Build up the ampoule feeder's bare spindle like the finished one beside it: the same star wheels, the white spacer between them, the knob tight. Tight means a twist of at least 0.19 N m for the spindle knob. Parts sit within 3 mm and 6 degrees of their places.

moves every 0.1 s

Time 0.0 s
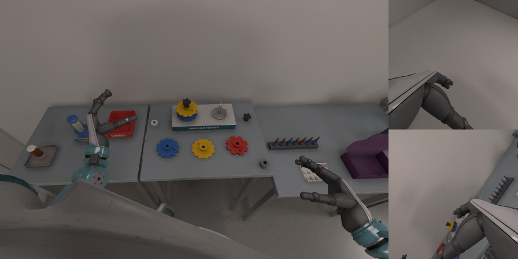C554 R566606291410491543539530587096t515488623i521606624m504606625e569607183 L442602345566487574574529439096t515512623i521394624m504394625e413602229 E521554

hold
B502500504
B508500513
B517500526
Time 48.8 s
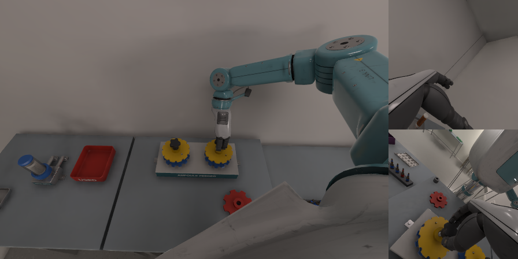C551 R524635345501599512492512401034t515522624i521570625m504571625e575552332 L377603261488487598594529516096t515512623i521394624m504394625e444602162 E472551

R501508501
R501510500500501499500
R501509499
R501507500
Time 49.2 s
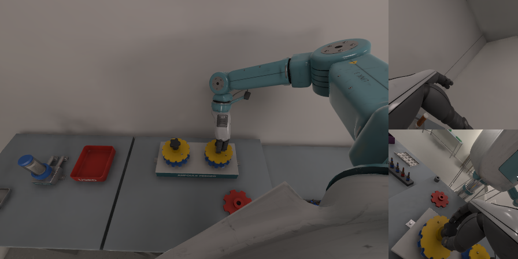C551 R525639345502599512491512401034t515522624i521570625m504571625e573554332 L377603261488487598594529516096t515512623i521394624m504394625e444602162 E472551

R500504500
hold
Rt503516497m501494498
hold
R500501500501501500500t503518496i500489497
R499501500501508501500t502520495i500488497m500494498e505497499
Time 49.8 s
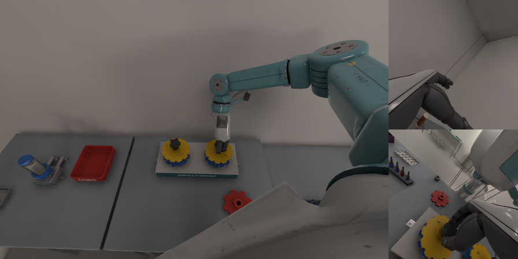C551 R524640345502599512491512401033t515522625i521570625m504570625e573554332 L377603261488487598594529516096t515512623i521394624m504394625e444602162 E472551

R499500500500517501500
R499500500500532501500i499488497m500494498
R498500500501545500500
R498500500501553500500e531494488
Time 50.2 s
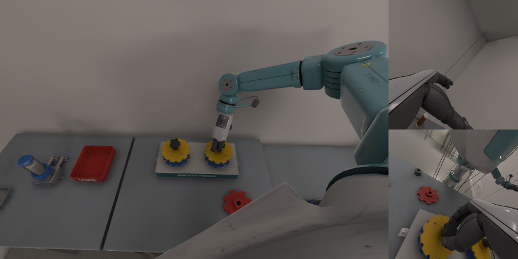C551 R524640344507599511450513415033t515522624i521570625m504570625e581553329 L377603261488487598594529516096t515512623i521394624m504394625e444602162 E472551

R498500501500556501500
R498500501500553501500
R499500502500549500500e521490489
R499500502500544500500
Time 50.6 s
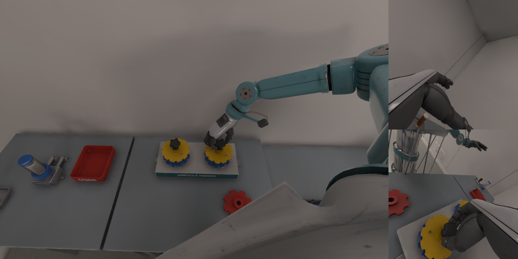C551 R524640344512599504407513466033t515522624i521570625m504570625e592550324 L377603261488487598594529516096t515512623i521394624m504394625e444602162 E472551

R499500502500538500500
R500500502500534500500
R500500502500533500500
R500500501500533500500
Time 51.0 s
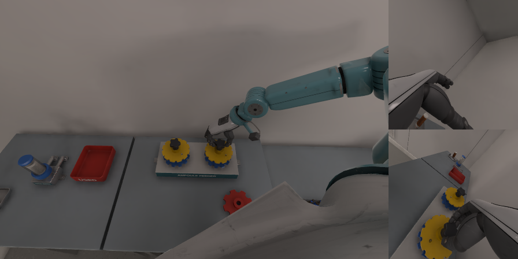C551 R524640344512599497404513526033t515522624i521570625m504570625e596548321 L377603261488487598594529516096t515512623i521394624m504394625e444602162 E472551

R500500501500534500500
R501500502500535500500
R501500502501539500500
R501500502501547500500
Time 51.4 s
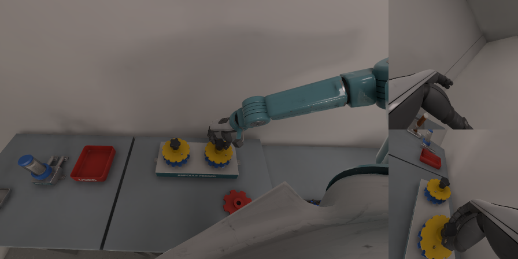C551 R523640345509599491430513570033t515522624i521570625m504571625e599552319 L377603261488487598594529516096t515512623i521394624m504394625e444602162 E472551

R501500502500554500500
R502500502500558500500
R502500502500559500500e472518513
R502500501500560500500
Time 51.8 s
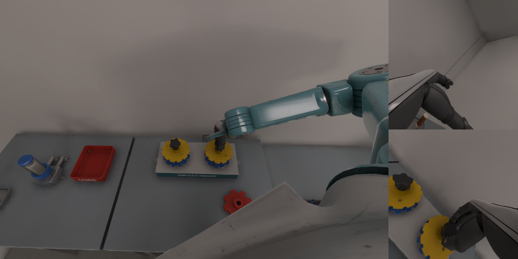C551 R523640345499599488503513599033t515522624i521570625m504571625e591560322 L377603261488487598594529516096t515512623i521394624m504394625e444602162 E472551

R503500501500560499500
R503500500500559499500e467517509
R503500500500558499500
R502500499500555499500
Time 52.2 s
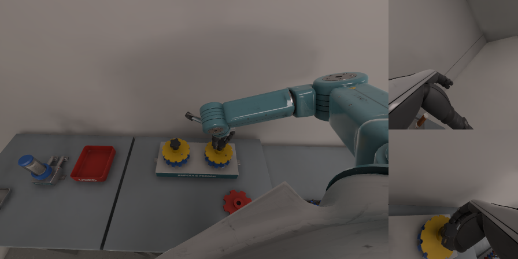C551 R524640345491599491571512569033t515522624i521570625m504570625e577568326 L377603261488487598594529516096t515512623i521394624m504394625e444602162 E472551

R502500499500548499500e481512502
R502500499500535500500
R501500499500522500500
R501500499500511500500
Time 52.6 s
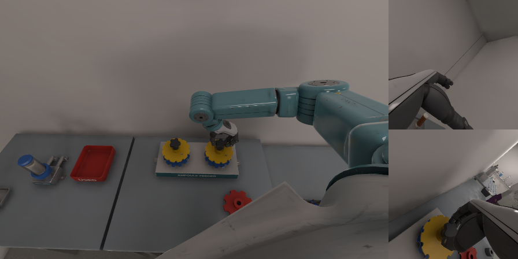C551 R524640345488599498599512511033t515522624i521570625m504570625e571572326 L377603261488487598594529516096t515512623i521394624m504394625e445602161 E472551

hold
hold
Rt502513497i499492498m500496499
Rt500503500i500498500m500499500
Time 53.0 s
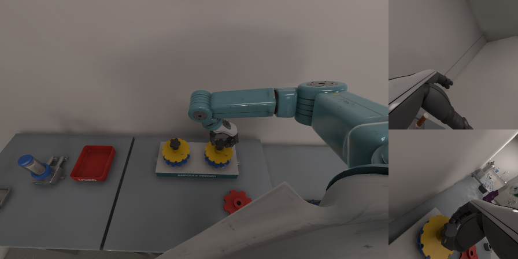C551 R524640345488599499599512508033t515522624i521570625m504570625e571572326 L377603261488487598594529516096t515512623i521394624m504394625e445602161 E472551

Rt500499500i500501500m500501500
R500500500500496500500t500499500i500502500m500502500
R500500500500486500500t500499500i500502500m500502500
R500500500500473501500t499498500i500503500m500503500
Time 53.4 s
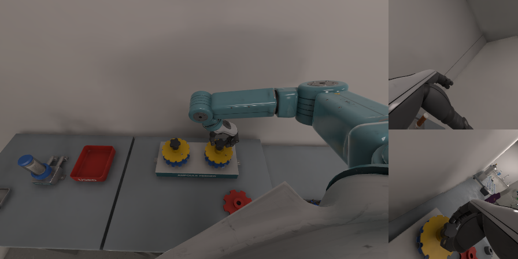C551 R524640345489599498598512516038t516519625i521572625m504572625e572571326 L377603261488487598594529516096t515512623i521394624m504394625e445602161 E472551

R499500501500459501500t499494500i500507500m500507500
R499499502501449500500e521484499
R499500501501444500500
R498500500500444500500t500499500
